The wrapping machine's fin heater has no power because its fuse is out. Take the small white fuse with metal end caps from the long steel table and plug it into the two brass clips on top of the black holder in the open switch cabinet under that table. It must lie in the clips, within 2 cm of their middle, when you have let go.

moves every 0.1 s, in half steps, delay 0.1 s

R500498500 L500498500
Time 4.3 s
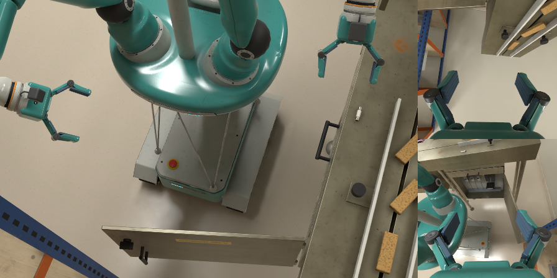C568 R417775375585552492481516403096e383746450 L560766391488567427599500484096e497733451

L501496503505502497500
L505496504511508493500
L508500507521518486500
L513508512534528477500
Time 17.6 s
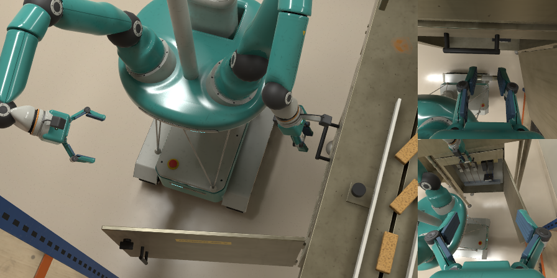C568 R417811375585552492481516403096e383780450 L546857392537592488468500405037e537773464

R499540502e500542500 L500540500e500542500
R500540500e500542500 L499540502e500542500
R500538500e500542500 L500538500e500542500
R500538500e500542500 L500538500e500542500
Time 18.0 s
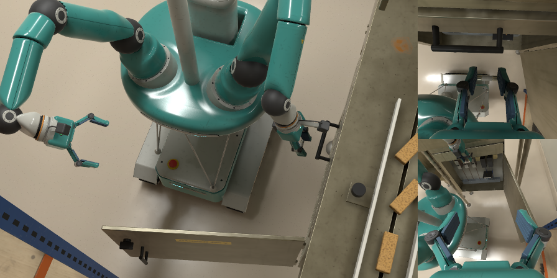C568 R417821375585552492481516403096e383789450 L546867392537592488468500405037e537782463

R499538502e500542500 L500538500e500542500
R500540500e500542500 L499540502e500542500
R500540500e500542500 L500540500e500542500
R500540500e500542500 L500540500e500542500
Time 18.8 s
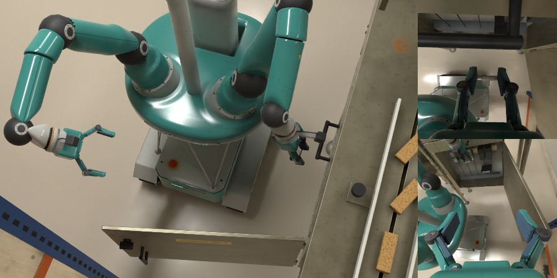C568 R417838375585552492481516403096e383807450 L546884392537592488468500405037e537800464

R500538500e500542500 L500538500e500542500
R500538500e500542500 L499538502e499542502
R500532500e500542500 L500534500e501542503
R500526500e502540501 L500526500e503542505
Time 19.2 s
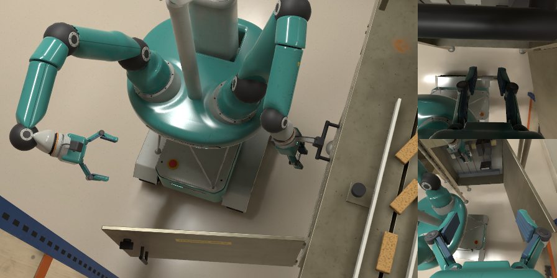C568 R417847375585552492481516403096e383816450 L546892392537592488468500405037e537809464

R500516500e500528500 L500516500e501528504
R499508502e500512500 L499508502e499512502
L500502500
hold
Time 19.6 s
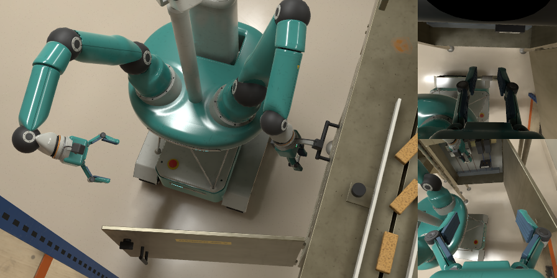C568 R417849375585552492481516403096e383819450 L546894392537592488468500405037e538813464

hold
hold
L497506495
L494518486
L491536468497500495500
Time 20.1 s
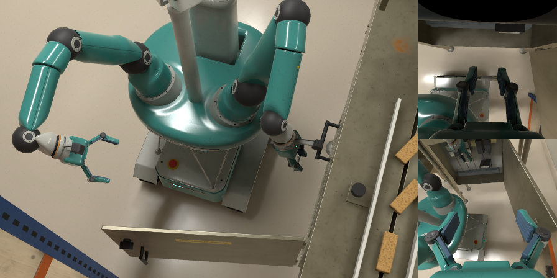C568 R417849375585552492481516403096e383819450 L546896391537592488468500405037e538812462

L491550453497500491500
L499562443495500484500
L511564438491500476500
L526556443488500471500
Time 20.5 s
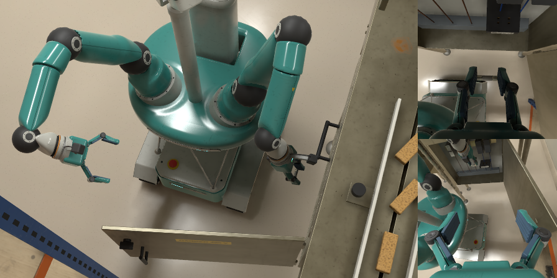C568 R417849375585552492481516403096e383819450 L545907381545588486469501405037e537812439

L538544451487500469500
R502498501 L548532460485502466500
L554522467485502466500
L559514472490500472500
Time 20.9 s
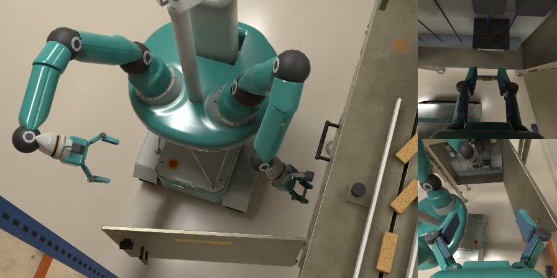C568 R417849375585552492481516403096e383819450 L554917371564574479468500405037e536816420

L560510477491500481500
L547506483495500490500
L532502491497500495500
L518498497
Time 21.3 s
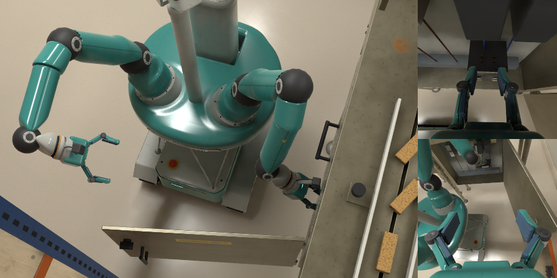C568 R417849375585552492481516403096e383819450 L565919367572565476469500405037e538820414

hold
hold
hold
L507498498
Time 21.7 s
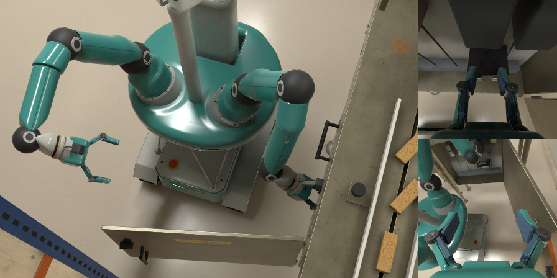C568 R417849375585552492481516403096e383819450 L566919366573564476468500405037e539820414

L514500494
L524504491
L533506487500498500500
L536508486
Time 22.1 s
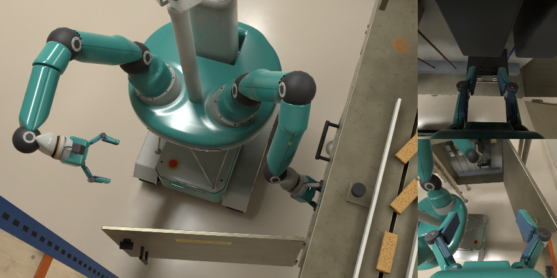C568 R417849375585552492481516403096e383819450 L571920365573564476469500405037e540821414

L531510489
L521512492
L512514495
L505516497
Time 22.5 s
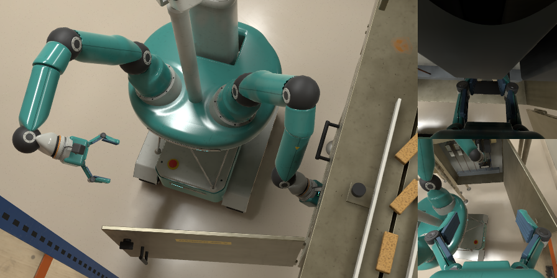C568 R417849375585552492481516403096e383819450 L576924363573564476469500405037e542824411

L502516501
L499516502
L499516502
L502518501
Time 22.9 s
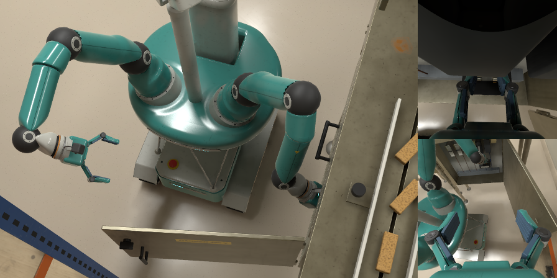C568 R417849375585552492481516403096e383819450 L576927363573564476469500405037e543825408

L502518501
hold
hold
L502508501
L504504501
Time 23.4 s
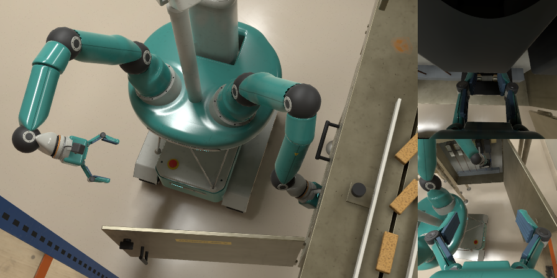C568 R417849375585552492481516403096e383819450 L576927363574563476469500405037e543826407

L504502501
hold
hold
L500498500500500500500
hold
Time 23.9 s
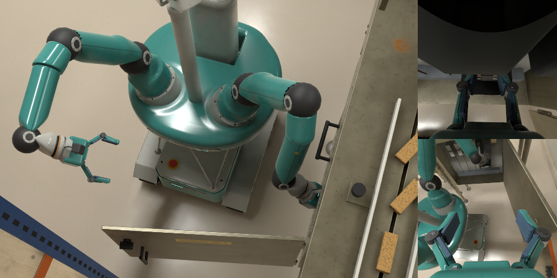C568 R417849375585552492481516403096e383819450 L576927363573564476468500405037e543826408

hold
hold
L500498500500498500511
hold
hold
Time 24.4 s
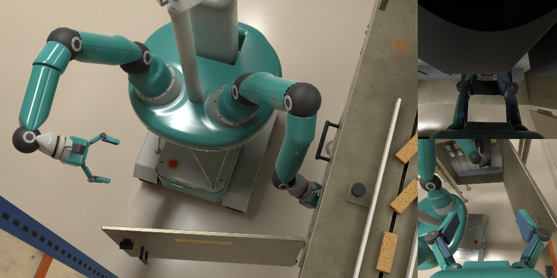C568 R417849375585552492481516403096e383819450 L576927363573564476468500405037e543826408

hold
hold
hold
L499496502500500500519
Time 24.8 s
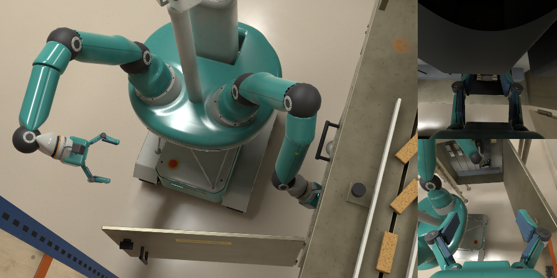C568 R417849375585552492481516403096e383819450 L576927362573564476469500405048e543826408

L492488504499498502500
L481478509499498502537
L460468515
L439464521500500500519
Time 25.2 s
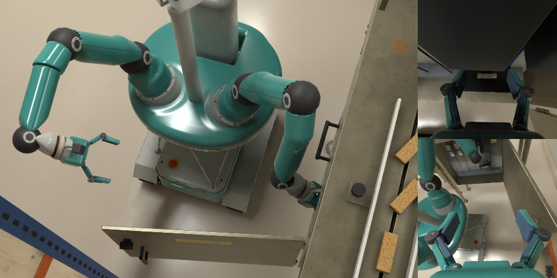C568 R417849375585552492481516403096e383819450 L573924364573564477470500405084e541823411

L423466526
L418470529
L420476528
L434482523
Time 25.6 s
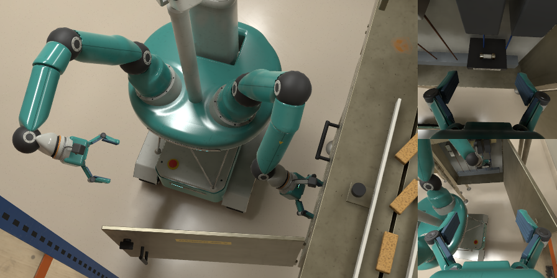C568 R417849375585552492481516403096e383819450 L554917369573564476469500405096e534818414

L455488515
L474492509
L488496505
hold
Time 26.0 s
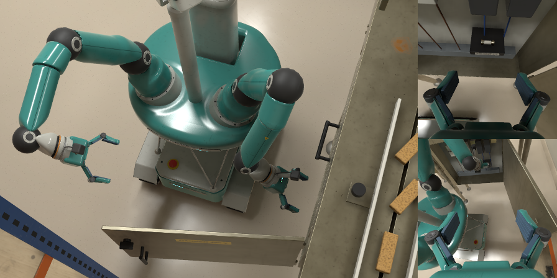C568 R417849375585552492481516403096e383819450 L547916372573564477470500405096e531817414

hold
hold
hold
hold
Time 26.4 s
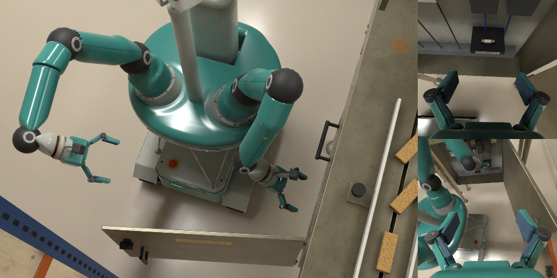C568 R417849375585552492481516403096e383819450 L547916372573565477470500405096e531817414

hold
hold
hold
hold
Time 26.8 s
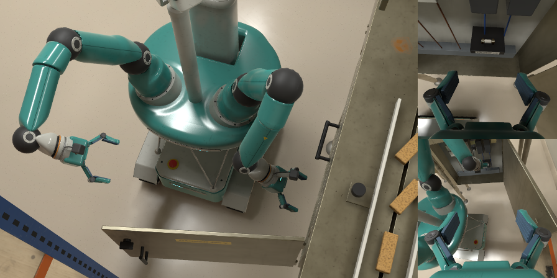C568 R417849375585552492481516403096e383819450 L547916372573565477470500405096e531817414

done
